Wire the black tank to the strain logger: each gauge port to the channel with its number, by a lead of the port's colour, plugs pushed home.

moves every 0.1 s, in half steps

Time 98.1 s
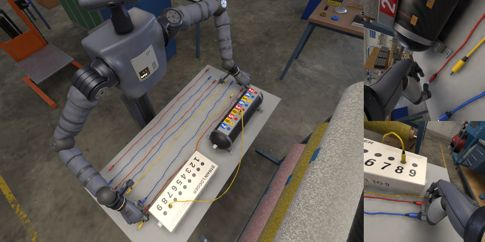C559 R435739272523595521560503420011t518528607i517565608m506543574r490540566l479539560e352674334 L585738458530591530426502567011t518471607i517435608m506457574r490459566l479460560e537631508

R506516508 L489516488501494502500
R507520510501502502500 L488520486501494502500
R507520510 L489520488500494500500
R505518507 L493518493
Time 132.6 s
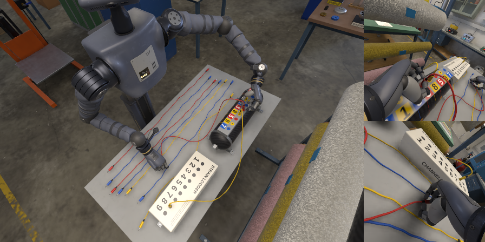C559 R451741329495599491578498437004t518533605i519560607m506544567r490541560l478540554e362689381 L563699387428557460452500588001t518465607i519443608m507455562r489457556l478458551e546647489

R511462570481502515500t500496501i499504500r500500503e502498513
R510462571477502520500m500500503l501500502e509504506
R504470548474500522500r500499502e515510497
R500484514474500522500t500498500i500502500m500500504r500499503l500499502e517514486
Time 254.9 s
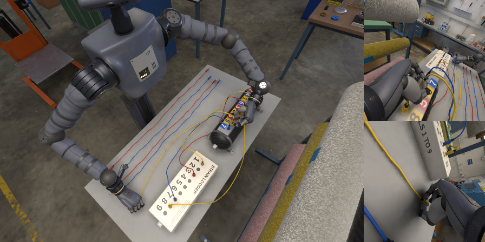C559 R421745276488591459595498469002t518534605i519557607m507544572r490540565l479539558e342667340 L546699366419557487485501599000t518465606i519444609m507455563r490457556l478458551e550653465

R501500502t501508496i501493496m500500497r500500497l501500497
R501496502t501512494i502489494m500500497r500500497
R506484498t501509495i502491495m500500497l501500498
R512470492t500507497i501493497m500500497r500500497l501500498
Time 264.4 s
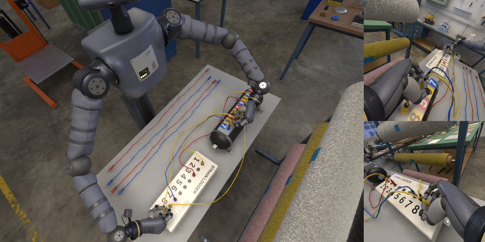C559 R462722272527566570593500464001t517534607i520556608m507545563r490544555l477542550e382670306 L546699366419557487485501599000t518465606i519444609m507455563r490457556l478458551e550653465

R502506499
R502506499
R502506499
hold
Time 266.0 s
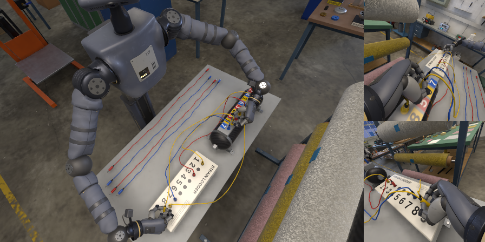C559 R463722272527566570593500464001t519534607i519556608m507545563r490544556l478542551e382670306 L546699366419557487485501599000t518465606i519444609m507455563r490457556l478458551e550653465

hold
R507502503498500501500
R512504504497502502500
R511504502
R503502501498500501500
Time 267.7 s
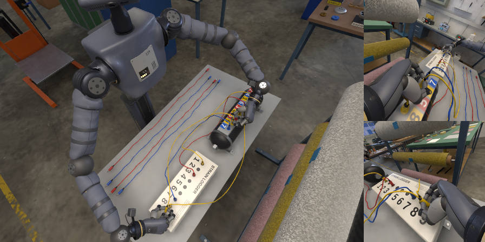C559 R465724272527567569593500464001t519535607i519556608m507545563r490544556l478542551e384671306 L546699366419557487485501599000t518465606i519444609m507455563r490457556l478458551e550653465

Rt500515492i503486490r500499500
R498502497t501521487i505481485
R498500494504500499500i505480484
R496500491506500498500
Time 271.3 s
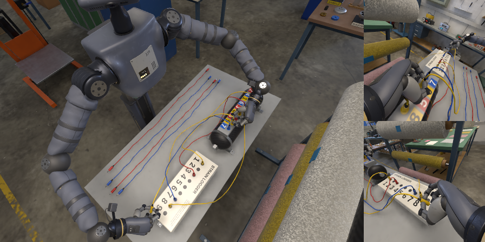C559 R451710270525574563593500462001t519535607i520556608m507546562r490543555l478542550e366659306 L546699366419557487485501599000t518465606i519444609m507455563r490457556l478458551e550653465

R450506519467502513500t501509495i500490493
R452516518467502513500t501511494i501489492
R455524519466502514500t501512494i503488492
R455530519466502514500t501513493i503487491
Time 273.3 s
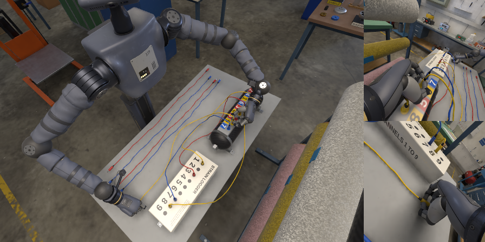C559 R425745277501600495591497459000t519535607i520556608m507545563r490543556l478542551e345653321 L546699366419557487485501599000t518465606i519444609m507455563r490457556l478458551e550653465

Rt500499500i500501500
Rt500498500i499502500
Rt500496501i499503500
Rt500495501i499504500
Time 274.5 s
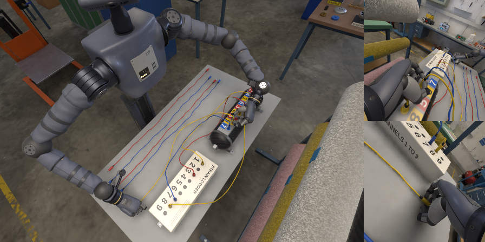C559 R424746277500600495591498459012t517527606i518563607m506544573r490540565l479539559e345654321 L546699366419557487485501599000t518465606i519444609m507455563r490457556l478458551e550653465

R503490501t501513496i502489495m500500497r500500497l501500497
R498478501498500501500t500501501i499503501m500500501r500500501l500500501
R497466502494500502500l500500502
R495454506486500507500r500500502l500500502
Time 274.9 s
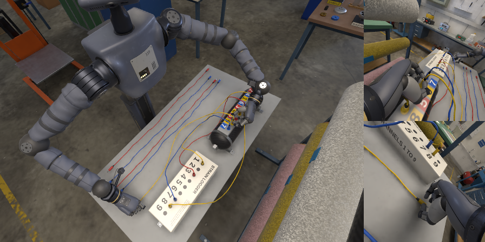C559 R424740277499600492591497459008t517531606i518563607m506544574r490540565l479539559e343652322 L546699366419557487485500599000t518465606i519444609m507455563r490457556l478458551e550653465

R493450507476500511500r500500501l500500501
R492462503471500515500
R496480501470502516500
R502500496469502514500
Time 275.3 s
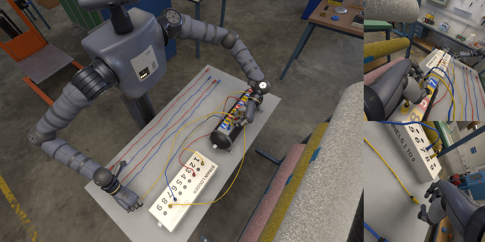C559 R422733277489595471591498459010t517529606i518565608m506544574r490540566l478539559e339659336 L546699366419557487485501599000t518465606i519444609m507455563r490457556l478458551e550653465

R505518494469500514500
R510528493475500512500
R513530494482500510500
R509520496491500504500
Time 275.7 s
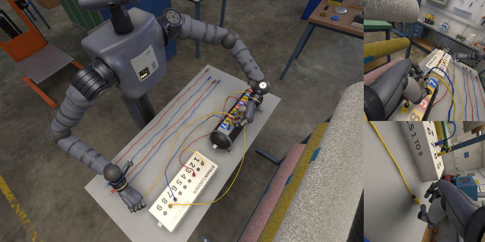C559 R423738275482588456591499459010t517529606i518565608m506544574r490540566l478539559e345673345 L546699366419557487485501599000t518465606i519444609m507455563r490457556l478458551e550653465

hold
hold
hold
R503508505498506501500
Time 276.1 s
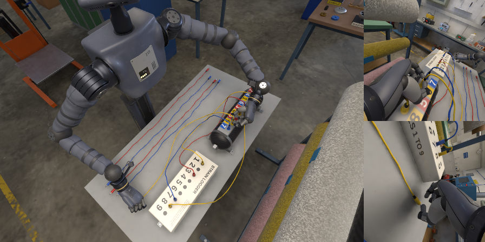C559 R423739275481587455591498458010t517529606i518565608m506544574r490540566l478539559e345674346 L546699366419557487485501599000t518465606i519444609m507455563r490457556l478458551e550653465

R504516509498512501500
R506520513500512500500
R506518513500512500500
R504518509
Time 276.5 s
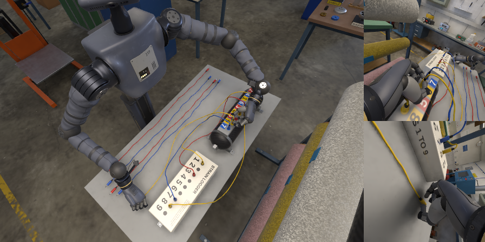C559 R424743277477587457587498451010t517529606i518565608m506544574r490540566l478539559e350680353 L546699366419557487485501599000t518465606i519444609m507455563r490457556l478458551e550653465

R502516503
R500512500
R500508500
hold
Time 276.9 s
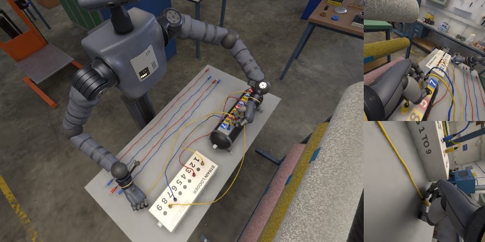C559 R424745278477587457587498450010t517529606i518565607m506544574r490540566l478539559e351682354 L546699366419557487485501599000t518464606i519444609m507455563r490457556l478458551e550653465

hold
Rt501505501i501496501
R501502502
R499502503i501495500
Rt500502500i500495500
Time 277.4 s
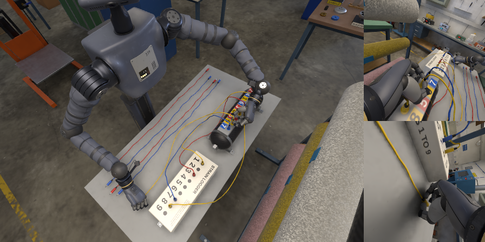C559 R424745278477587457587498450004t517533607i518562608m506544574r490540566l478539559e351682354 L546699366419557487485501599000t518465606i519444609m507455563r490457556l478458551e550653465

Ri500495500
R500502500t500501500i500495500
Rt500498500i500499500
Rt501501498i501498498m500500498r500500498l501500499
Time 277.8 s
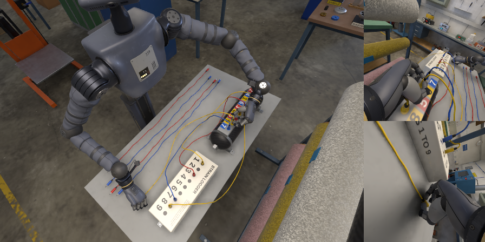C559 R424745278477587457587498450002t517534607i518558608m506544574r490540566l478539559e351682354 L546699366419557487485501599000t518465606i519444609m507455563r490457556l478458551e550653465

Rt501503497i501497497m500500497r500500497l501500497
R500500500t501509495i501492495m500500497
R500496500t501509496i501492496m500500497r500500497l501500497
R503484498t500505498i501495498m500500497r500500497l501501498
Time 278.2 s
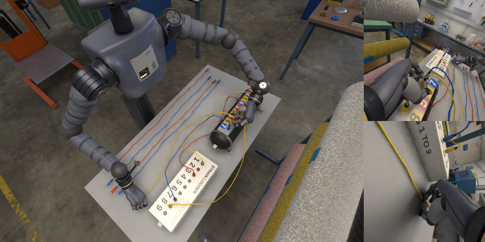C559 R424745278477587457587498450001t518535605i519558607m506544571r490540563l479539557e351682354 L546699366419557487485501599000t518465606i519444609m507455563r490457556l478458551e550653465

R509470496m500500497l501501498
R514454493m500500497r500500497l500500498
R518438490502500499500t500507497i501493497m500500497l500500498
R524424489511500495500
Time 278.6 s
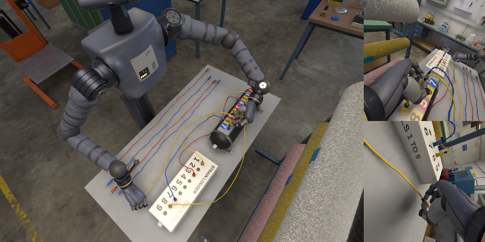C559 R426735276477587457587498450001t517535606i519558607m506544567r490540559l479540554e350679350 L546699366419557487485501599000t518465606i519444609m507455563r490457556l478458551e550653465

R530418487520498491500t501507497m500500497r500501498l500501498
R533422487528496488500i501492496
R532430490531496486500t501508497m500501498
R532438493533498485500t501510495i502491495r500501499l500501499
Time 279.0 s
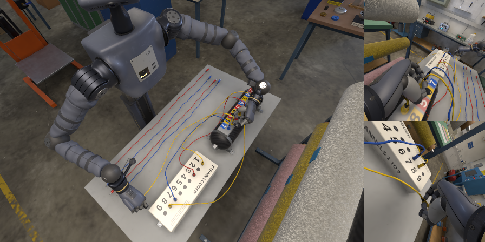C559 R433719274486596474588500452001t517534606i518557608m506544564r490541558l479541552e348670334 L546699366419557487485501599000t518465606i519444609m507455563r490457556l478458551e550653465

R533444495533498485500t501509496i502492496m500501499
R533450495533496485500t501506497i502493497r499501499
R533456495533496485500i501493496r499501499
R531460496533496485500
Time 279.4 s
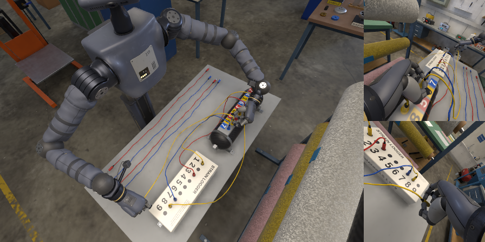C559 R439709274496600496589501454001t518535606i520557608m506545563r490542557l478541551e350663323 L546699366419557487485501599000t518465606i519444609m507455563r490457556l478458551e550653465

R531464496535496484500r500502499
R533470495535496484500
R533474495533496485500
R531478496533498485500
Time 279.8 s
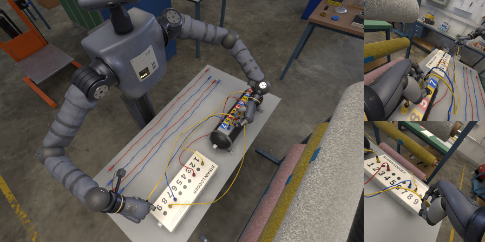C559 R447701274508597521590502457001t518535606i519557608m506545563r490543556l478541551e356661315 L546699366419557487485501599000t518465606i519444609m507455563r490457556l478458551e550653465

R531484496533498485500
R533494495533496485500
R532500493532496483500
R530508491532498483500
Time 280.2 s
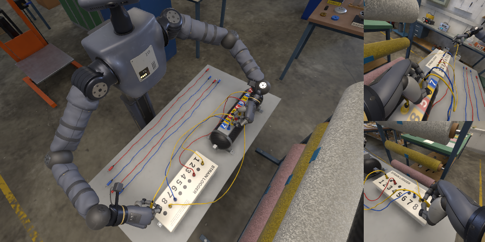C559 R455698273519586548592502460001t518535606i519557608m506545563r490543556l478541551e364665311 L546699366419557487485501599000t518465606i519444609m507455563r490457556l478458551e550653465

R530520491531498486500
R530536491531496486500
R529550490531496486500
R523562491524498489500t500507497i501493496
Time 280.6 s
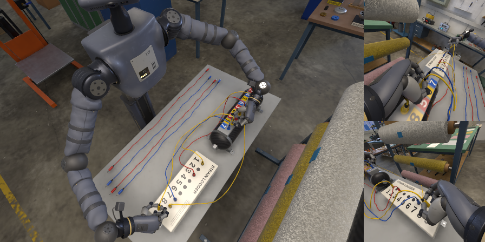C559 R460703272526571566593501463001t518535606i519557608m506545563r490543556l478541551e378672309 L546699366419557487485501599000t518465606i519444609m507455563r490457556l478458551e550653465

R515566494513498494500t501509496i502491495
R508556497t501511495i502490494
R503542498500500500500t501512494i502488493
R502522499t501511494i502489493
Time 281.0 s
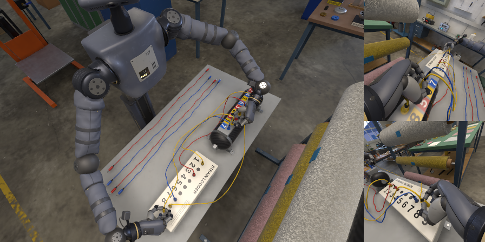C559 R463717271528563572593500464000t518535606i520557608m506545563r490543556l478541551e386676309 L546699366419557487485501599000t518465606i519444609m507455563r490457556l478458551e550653465

Rt500506497i500493496
R501500502
Rt502505498
hold
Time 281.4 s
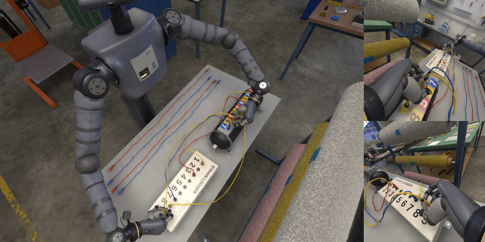C559 R463718271528563572593500464001t517535606i519557608m506545563r490543556l478541551e387676310 L546699366419557487485501599000t518465606i519444609m507455563r490457556l478458551e550653465

hold
hold
hold
hold
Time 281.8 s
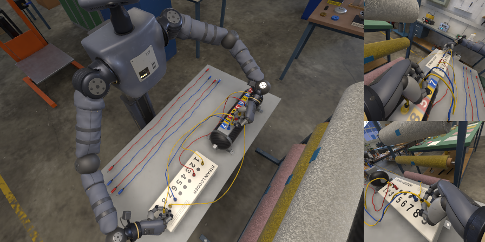C559 R463718271528564572593500464001t517535606i519556608m506545563r490543556l478541551e387676310 L546699366419557487485501599000t518465606i519444609m507455563r490457556l478458551e550653465

hold
hold
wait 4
R504510499504500499500
R507518503509500499500
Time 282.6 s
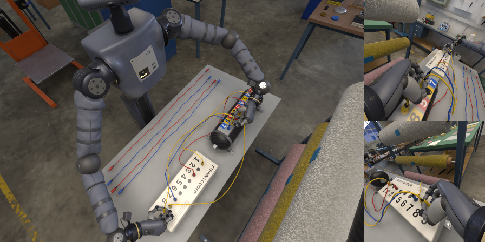C559 R464719271528562573593500464001t517535606i519556608m506545563r490543556l478541551e388677309 L546699366419557487485501599000t518465606i519444609m507455563r490457556l478458551e550653465

R505512504
R503504501502502499500
hold
R501500502
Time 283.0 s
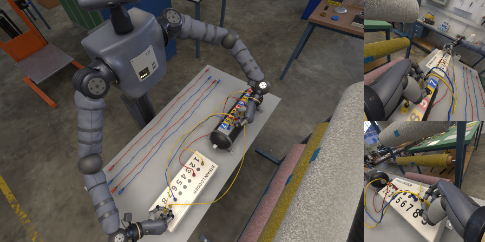C559 R464720271529560574593500463001t517535606i519556608m506545563r490543556l478541551e389677310 L546699366419557487485501599000t518465606i519444609m507455563r490457556l478458551e550653465

hold
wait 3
R500502500
hold
R502504499
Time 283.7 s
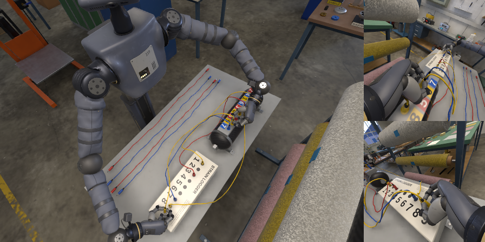C559 R464720271529560574593500463001t517535606i519556608m506545563r490543556l478541551e389677310 L546699366419557487485501599000t518465606i519444609m507455563r490457556l478458551e550653465

R502506499
hold
R503504501
hold
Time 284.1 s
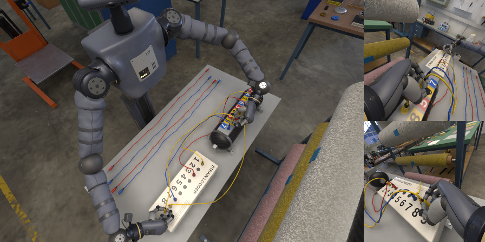C559 R464721271529560574593500463001t518535606i519556608m506545563r490543556l478541551e390677310 L546699366419557487485501599000t518465606i519444609m507455563r490457556l478458551e550653465

hold
R500500500
hold
Rt502507497i502492494
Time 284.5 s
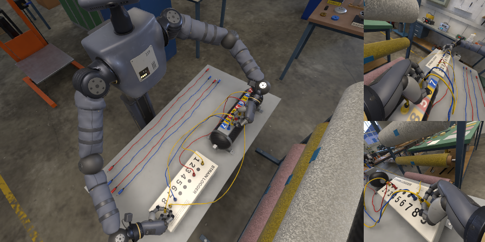C559 R464721271529560574593500463001t518535606i519556608m506545563r490543556l478541551e390677310 L546699366419557487485501599000t518465606i519444609m507455563r490457556l478458551e550653465

R499500496503498501500t502508497i502491494
R499500491t502510496i502490493
R498498489502500499500
R498498489503500498500
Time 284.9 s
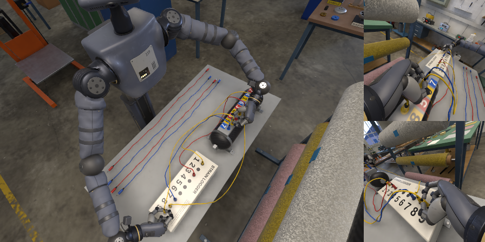C559 R463721270529559575593501464000t519535606i525555607m506545563r490543556l478541551e392676308 L546699366419557487485501599000t518465606i519444609m507455563r490457556l478458551e550653465

R498498489t500512495i496490493
R499500491502500499500t501514493i496488492
R500500493t501517491i496487490
R501500497t502519490i498485489
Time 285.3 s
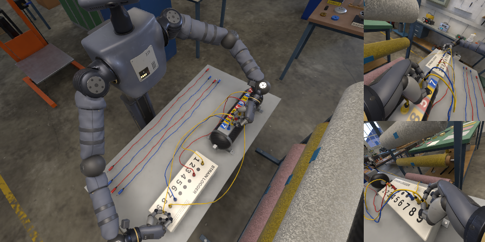C559 R463721268530557576593500464001t519534607i520556607m506545563r490543556l478541551e394675307 L546699366419557487485501599000t518465606i519444609m507455563r490457556l478458551e550653465

R500502500t503521488i502482487
R502504499t503523485i504480485
R497506499
R494506502
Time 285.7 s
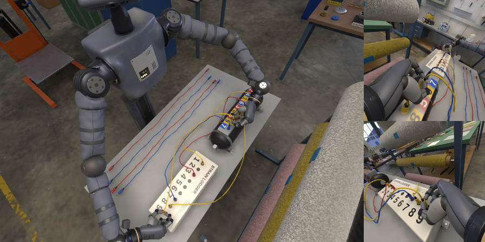C559 R463721268530557576593500464001t519534608i519556607m506545563r490543556l478541551e395675307 L546699366419557487485501599000t518465606i519444609m507455563r490457556l478458551e550653465

R496508501i505480486
hold
R497506502
R494506502
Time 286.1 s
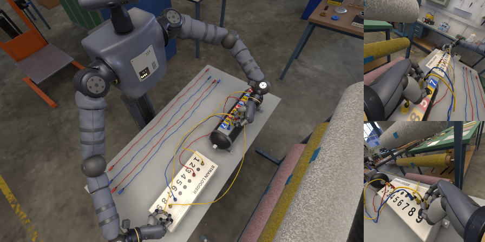C559 R463722268530557576593499464001t519535608i519556607m506545563r490543556l478541551e395675307 L546699366419557487485501599000t518465606i519444609m507455563r490457556l478458551e550653465

hold
hold
R498502501t501518489i503484490 L501502502
R500500500t500506497i501494497 L500500500t502483490i504516488m500501502r500501502l501501501
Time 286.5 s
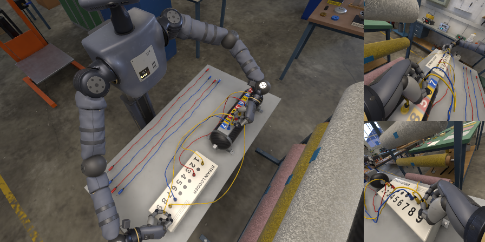C559 R463722268530557576593500464001t519535608i519556608m506545563r490543556l478541551e395675307 L546699366419557487485500599000t518465606i518444609m507455563r490457556l478458551e550653465

R500500500501500502500t500499500i500501500 Lt500494497i501504495m500501506r500501503l501501503
R500498500499500503500t500498500i499502500 L500498500501500497500t500502500i500496498m500503509r500502508l501502507
R500496500486500507500t500496500i499503499 L500494500501500484500t500504501i500494499m500501506r500501505
R500494500472500512500i499503500 L500492500504500471500t500504501m500500502l500501504
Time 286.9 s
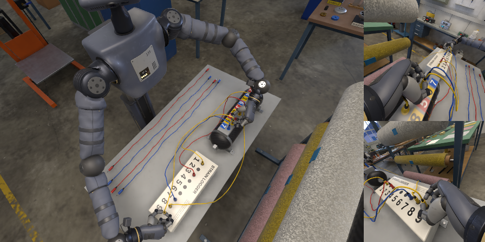C559 R463722267527564572593501464005t519532608i518559607m506545563r490543556l478541551e393675307 L546698366424564488485501599004t518467607i518439608m507458571r490459563l479460558e551652466

R499492503467500513500 L498490501505500465500m500499504r500500502l500501502
R499492503466500511500t500500499i500502500m500499505r500498503l500500503 L498490501507500464500
R499492503465500512500t499501499m500499506r500496505l500499503 L498490501507500464500i500501500r500500502l500500501
R500492500466500514500i500501500m500500506r500499505l501498506 L499492498507500464500r500500502
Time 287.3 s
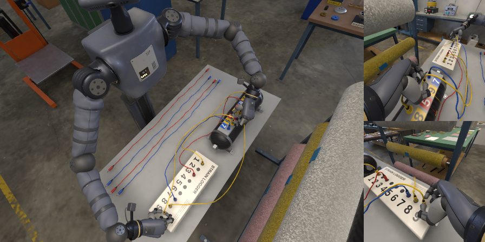C559 R462721267520583552593500464006t519531607i518561607m506544568r490540559l478541554e382675310 L547697366444582491485500599006t518469607i518438608m507457575r490459565l478461559e553644470

R501492502467500513500m500500506r500499503l500499503 L499492498504500463500t500499500
R501494502467500513500m500500505r500500502l500500503e464482500 L497492499504500463500
R499494503466500514500m500499504r500500502l500500502 L498492501507500464500
R499492503469500511500m500500502r500500502 L498492501506500467500
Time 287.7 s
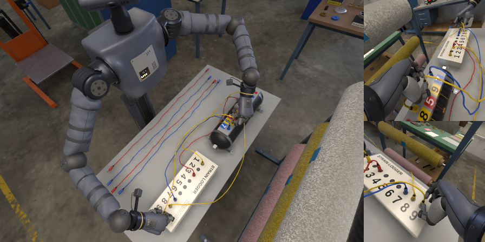C559 R462720266511595530593501464006t518532607i518562608m506543573r490541563l478540558e374671310 L547696366469595495484500599005t518468607i518438608m507457575r490459566l478461559e555637471

R501496502481500508500r500500502 L500496500503500479500
Rm500500501r500500502l501500501
Rr500500502 L502500499
Rr500500502
